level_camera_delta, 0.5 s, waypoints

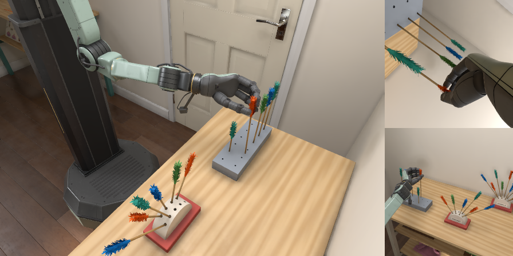R 172 476 608, 63 8 -77, 78 0 63, 11, tips 20 40 150, 27 72 150, 5 70 151, -16 69 145. Base. Camera 1492, 0 68 74, 100 -1 0

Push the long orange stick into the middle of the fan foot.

R370464359497513504489t499505499i500499500m500498499r500499500 B500500500
